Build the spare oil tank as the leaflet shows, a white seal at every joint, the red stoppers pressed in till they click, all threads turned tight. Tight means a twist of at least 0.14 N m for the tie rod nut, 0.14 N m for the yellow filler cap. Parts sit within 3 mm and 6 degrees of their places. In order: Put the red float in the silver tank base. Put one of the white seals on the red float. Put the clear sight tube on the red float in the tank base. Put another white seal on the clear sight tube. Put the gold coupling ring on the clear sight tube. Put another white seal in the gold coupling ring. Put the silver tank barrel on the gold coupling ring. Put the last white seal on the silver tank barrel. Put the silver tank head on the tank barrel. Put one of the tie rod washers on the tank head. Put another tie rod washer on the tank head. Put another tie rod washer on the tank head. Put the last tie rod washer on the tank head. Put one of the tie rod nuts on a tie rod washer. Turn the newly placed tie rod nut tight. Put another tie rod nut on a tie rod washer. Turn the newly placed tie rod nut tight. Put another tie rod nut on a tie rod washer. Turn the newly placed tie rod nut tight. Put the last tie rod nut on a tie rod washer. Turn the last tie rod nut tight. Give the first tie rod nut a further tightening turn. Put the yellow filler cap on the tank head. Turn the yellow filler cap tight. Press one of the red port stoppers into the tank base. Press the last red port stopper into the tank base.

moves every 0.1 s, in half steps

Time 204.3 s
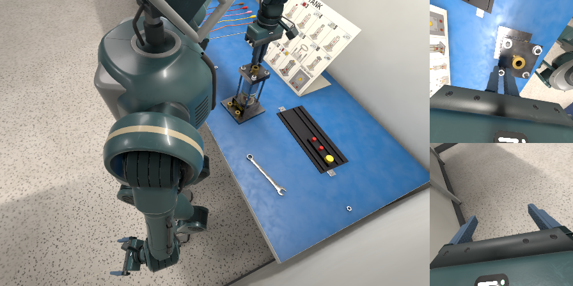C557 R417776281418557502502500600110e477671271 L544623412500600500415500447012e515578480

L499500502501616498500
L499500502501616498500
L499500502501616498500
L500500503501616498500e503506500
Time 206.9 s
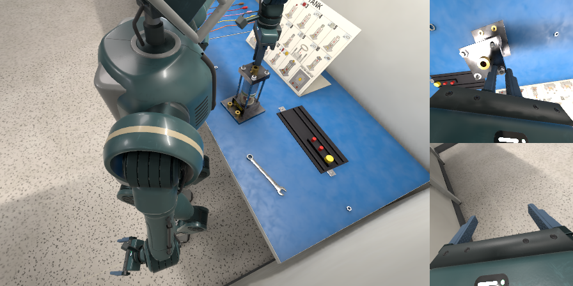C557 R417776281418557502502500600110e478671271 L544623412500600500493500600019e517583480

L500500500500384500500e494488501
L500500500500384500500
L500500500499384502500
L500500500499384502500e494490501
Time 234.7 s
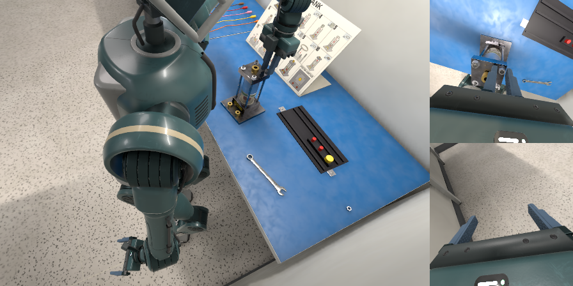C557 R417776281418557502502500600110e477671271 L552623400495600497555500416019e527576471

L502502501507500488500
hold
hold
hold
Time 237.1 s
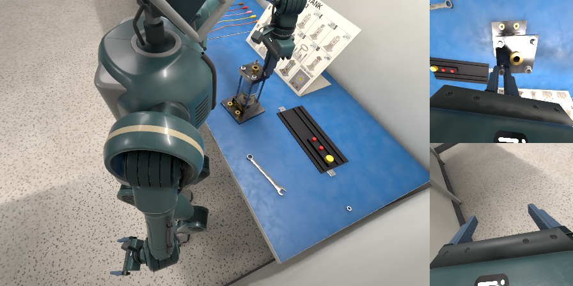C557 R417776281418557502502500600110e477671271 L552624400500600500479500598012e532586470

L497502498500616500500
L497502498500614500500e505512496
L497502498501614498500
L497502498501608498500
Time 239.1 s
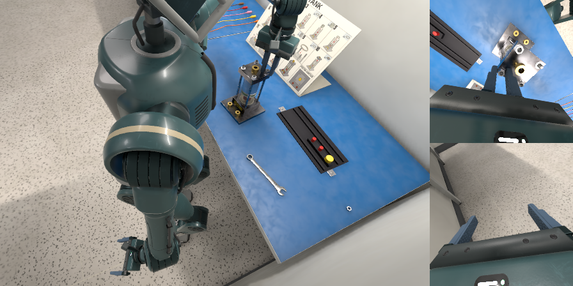C557 R417776281418557502502500600110e478671271 L552624400500600500418500557019e531584470

L500500500500384500500
L500500500500384500500
L500500500499382502500e493484502
L500500500499384502500
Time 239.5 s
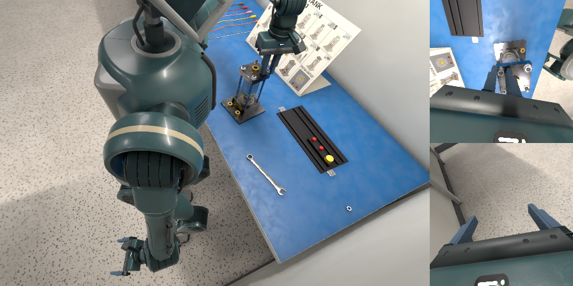C557 R418776281418557502502500600110e478671271 L552624400500600500406500467019e530581471

L500500500500384500500
L500500500500384500500
L500500500500384500500e493482499
L500500500500386500500
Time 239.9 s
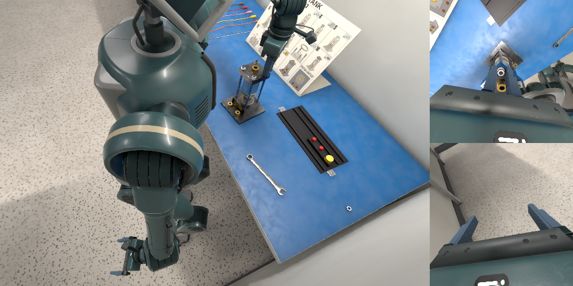C557 R417776281418557502502500600110e477671271 L552624400500600500461500408019e529578471

L500500500499386502500
L500500500499384502500
L502500501500382500500e492484501
L500500500500384500500
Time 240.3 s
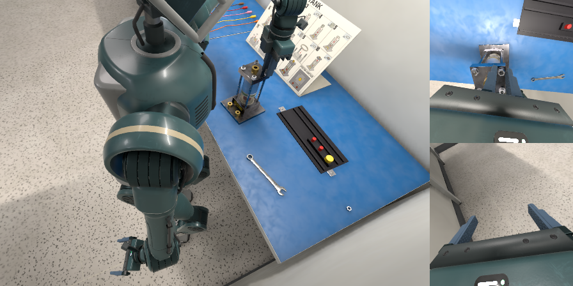C557 R417776281418557502502500600110e478671271 L552624400500600500542500409019e528575471

L500498500500384500500
L500500500499388502500
L500500500499408502500e493484499
L500500500500432500490
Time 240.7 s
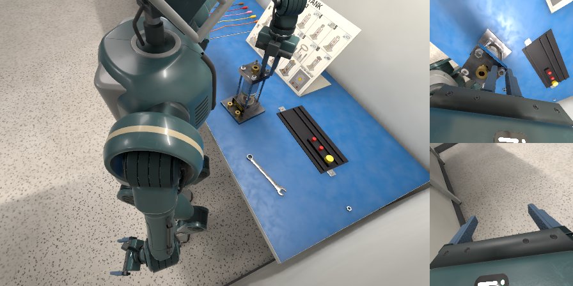C557 R418776281418557502502500600110e478671271 L552624400500600500589500454019e526572471

L500500500500460500500
L500500500500488500500
L500500500500522500500
L500500500501554498500
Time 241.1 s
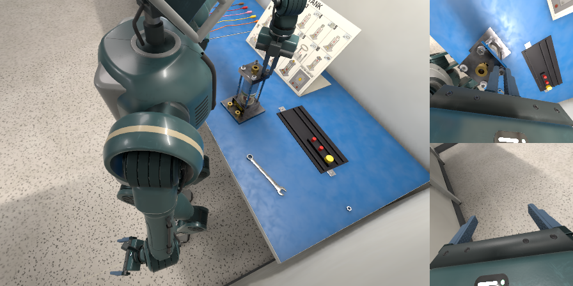C557 R417776281418557502502500600110e478671271 L552624400500600500592500460012e526572470

L500500500501584498496
L500500500500606500500
L500500500500614500500e504512501
L500500500501616498500
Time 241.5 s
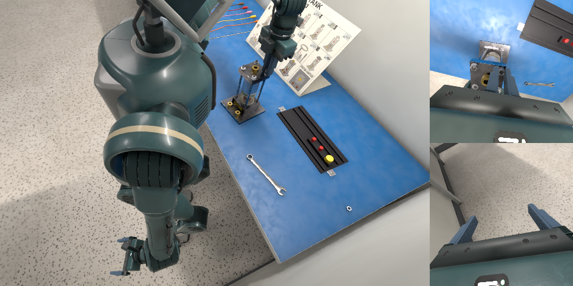C557 R417776281418557502502500600110e478671271 L552624400500600500540500408012e527575471

L500500500501616498500
L500500500500616500500
L500500500500616500500e504512501
L501500498501616498500
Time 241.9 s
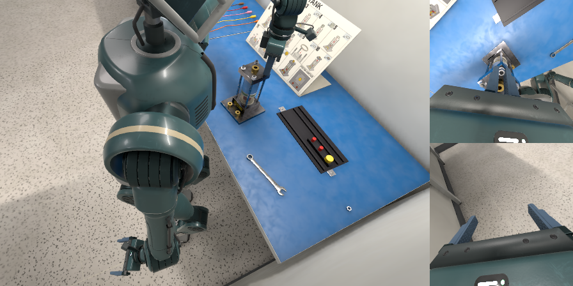C557 R418776281418557502502500600110e478671271 L552624400500600500459500409012e529578471

L500500497501616498500
L500500497500616500500e506510499
L500500497500616500500
L500500497500616500500
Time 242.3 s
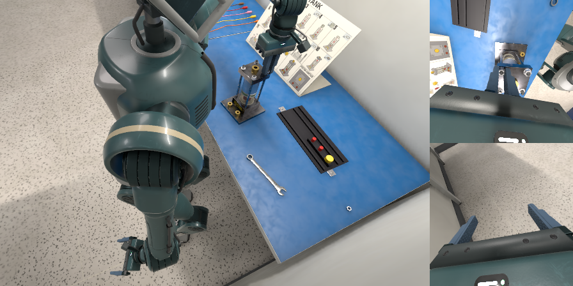C557 R417776281418557502502500600110e478671271 L552624400500600500405500469012e530580471

L500500497500616500500
L500500497500616500500e504512501
L498500496500616500500
L498500496500618500500
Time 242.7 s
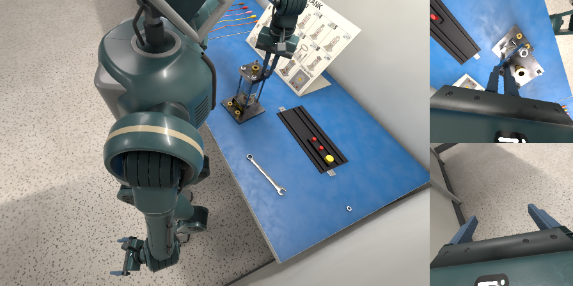C557 R417776281418557502502500600110e478671271 L552624400500600501413500549012e531583470

L498500496500616500500
L497500498500616500500e504508498
L497500498500616500500
L497500498500618500500
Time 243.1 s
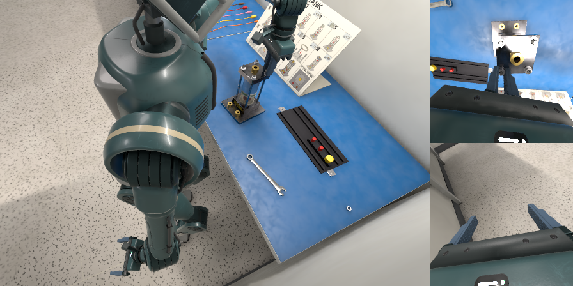C557 R418776281418557502502500600110e477671271 L552624400500600500467500595012e532586470

L497500498500618500500
L497500498500616500500e504510498
L497500498500616500500
L497500498500608500500
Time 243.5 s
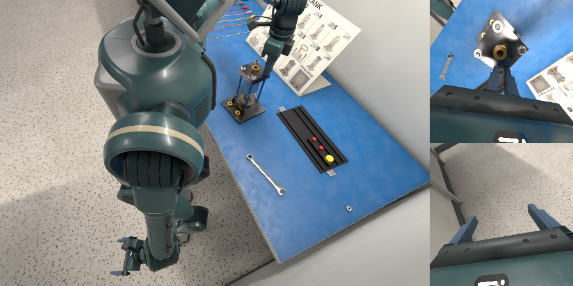C557 R417776281418557502502500600110e477671271 L552624400500600500557500582012e533589470

L497500498500570500500
L497500498500528500500
hold
hold
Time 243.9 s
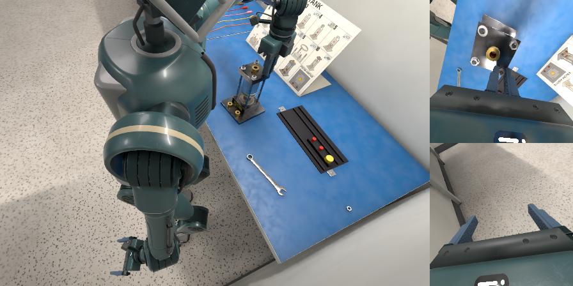C557 R418776281418557502502500600110e477671271 L552624400500600500573500568012e534590469

L497500498500498500510
L497500498500488500507
L498500499500450500500
L502500501500410500500e494486505
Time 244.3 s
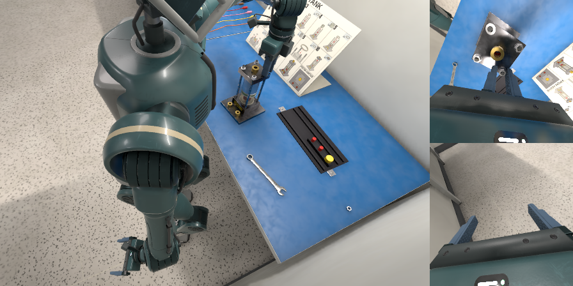C557 R417776281418557502502500600110e477671271 L552624400500600500555500583019e534590469

L502500501499388502500
L499500502499384502500
L500500500499384502500e493484502
L500500500500384500500
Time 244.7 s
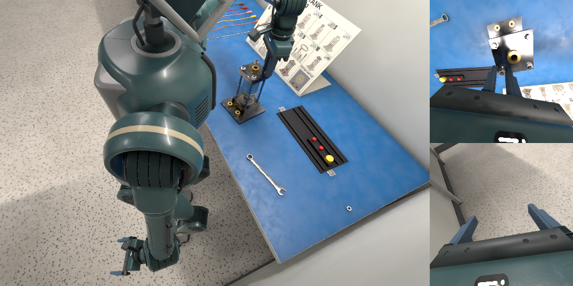C557 R417776281418557502502500600110e477671271 L552624400500600500487500599019e532587470

L500500500500382500500
L500500500500384500500
L500500500499384502500e493484502
L500498500499384502500
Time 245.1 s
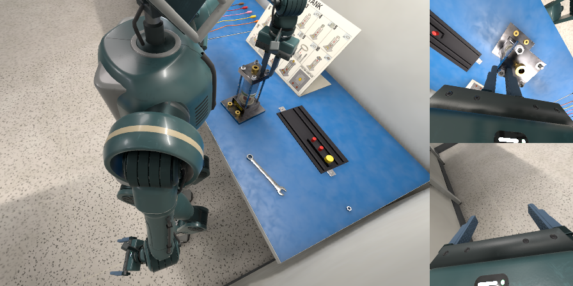C557 R418776281418557502502500600110e478671271 L552624400500600500412500548019e531584470

L500500500500384500500
L500500500500384500500
L500500500500384500500e493484502
L500500500500384500500
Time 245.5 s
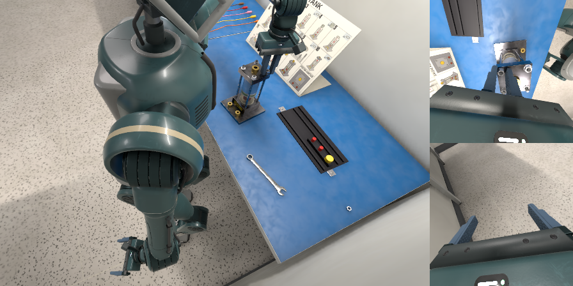C557 R417776281418557502502500600110e477671271 L552624400500600500406500467019e530581471

L500500500500384500500
L502500501499386502500
L502500501497384500500e490486503
L500498500500384500500
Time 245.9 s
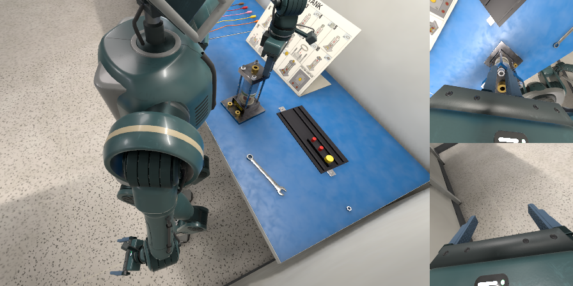C557 R417776281418557502502500600110e477671272 L552624400500600500461500408019e529579471

L500498500500384500500
L500500500500384500500
L500500500499384502500e492484501
L500500500499384502500
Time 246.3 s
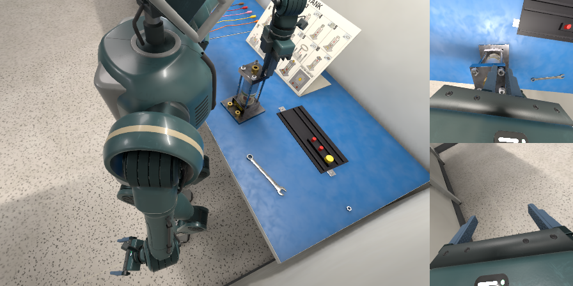C557 R417776281418557502502500600110e477671271 L552624400500600500542500409019e528576471

L500500500500384500500
L500500500500388500500e493482499
L500500500500406500500
L500500500500432500490
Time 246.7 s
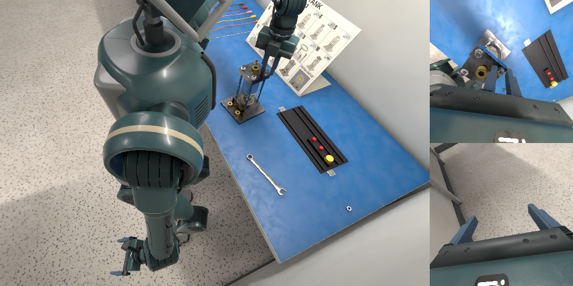C557 R417776281418557502502500600110e477671272 L552624400500600500592500460019e526572470

L500500500499462502500
L500498500500488500500
L502498501500522500500
L500498500500554500500
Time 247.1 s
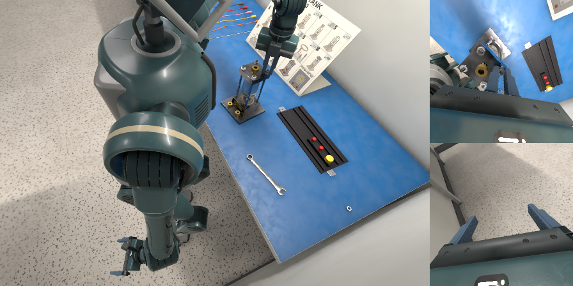C557 R417776281418557502502500600110e477671272 L552624400500600500591500459012e526572470

L500500500500584500496
L500500500501604498500e504510501
L500500500501614498500
L500500500501616498500
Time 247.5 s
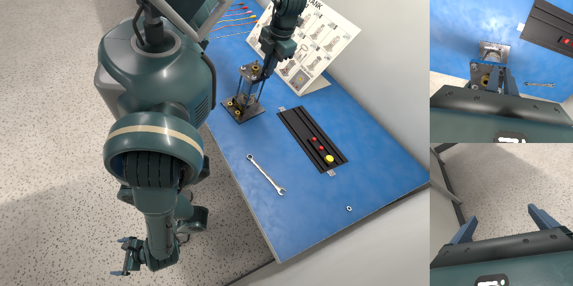C557 R417776281418557502502500600110e477671271 L552624400500600500540500408012e528575471

L500500500500616500500
L500500500500616500500e504512501
L500500500500616500500
L500500500501616498500
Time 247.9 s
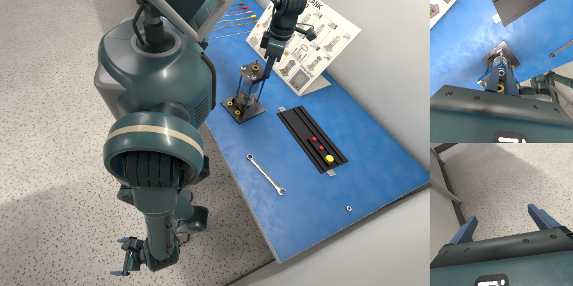C557 R417776281418557502502500600110e477671271 L552624400500600500459500409012e529578471

L500500500501616498500e504512501
L500500500500616500500
L500500500500616500500
L500500500500616500500e506514499
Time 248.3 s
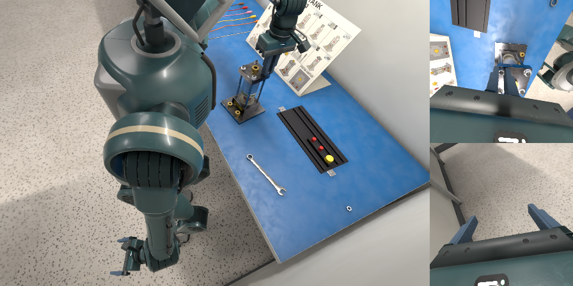C557 R417776281418557502502500600110e478671271 L552624400500600500409500459012e530581471

L500500500501618498500
L501500498501616498500
L500500500500616500500e504508498
L500500500500616500500
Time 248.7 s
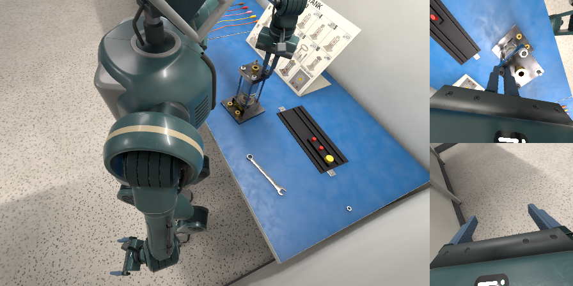C557 R418776281418557502502500600110e478671271 L552624400500600500413499549012e531584470

L500500500500616497500
L500500500500618497500
L498500499501618498500e504508498
L498500499501616498500
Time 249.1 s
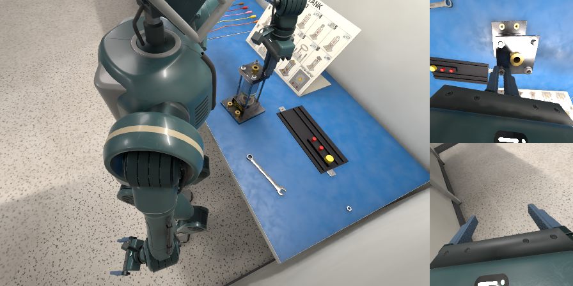C557 R417776281418557502502500600110e478671271 L552624400500600500468500595012e532586470

L498500499500616500500
L498500499500618500500
L498500499500616500500e504510498
L498500499500608500500
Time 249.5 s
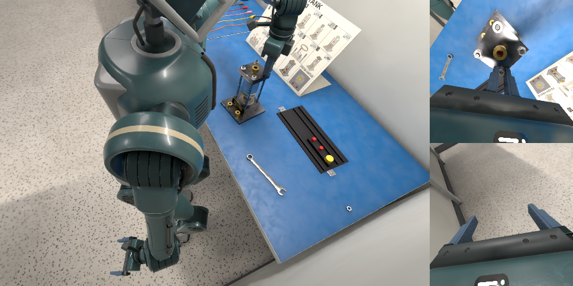C557 R418776281418557502502500600110e478671271 L552624400500600500548500588012e533589470

L498500499500570500500
L498500499500530500500
hold
hold
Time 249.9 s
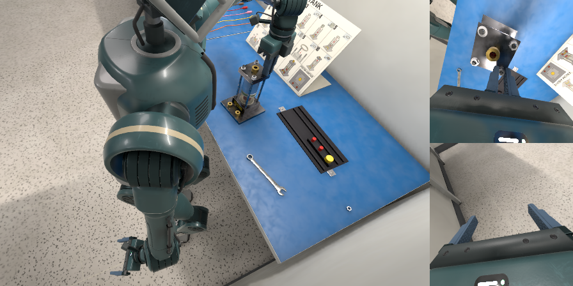C557 R417776281418557502502500600110e478671271 L552624400500600500573500568012e534590470

L498500499500496500510
L498500499500488500507
L498500499500450500500
L500500500500410500500
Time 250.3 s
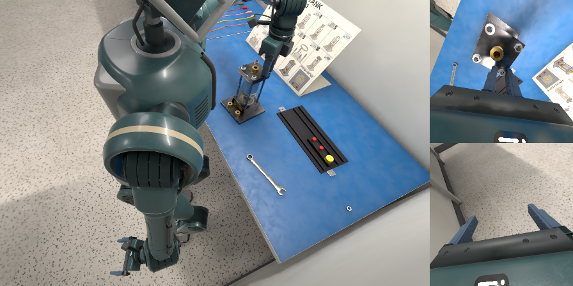C557 R417776281418557502502500600110e478671271 L552624400500600500563500578019e534589469

L502500501500388500500e494486505
L502500501500384500500
L500500500497384500500
L500500500497384500500e492488504
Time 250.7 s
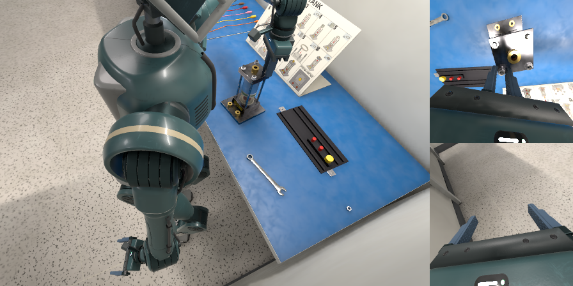C557 R417776281418557502502500600110e477671271 L552624400500600500476500597019e533587470

L500500500499384502500
L500498500500384500500
L500500500500384500500e494482501
L500500500500384500500
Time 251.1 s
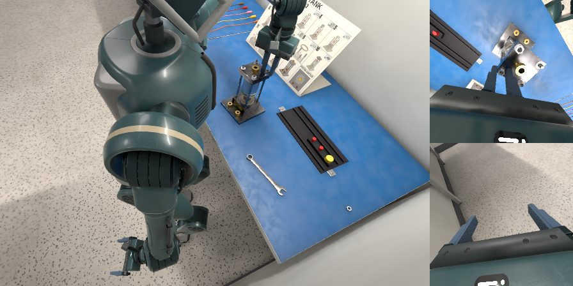C557 R418776281418557502502500600110e477671271 L552624400500600500412500548019e531584470

L500500500499384502500
L500500500499384502500
L500500500499384502500e492482501
L500498500500384500500
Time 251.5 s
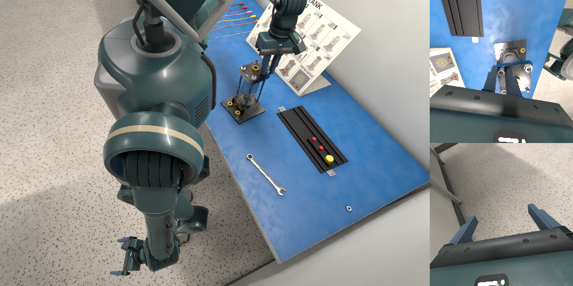C557 R417776281418557502502500600110e477671271 L552624400500600500405500467019e530581471

L500498500500384500500
L500500500500384500500
L502500501499384502500
L500500500499384502500e492482501
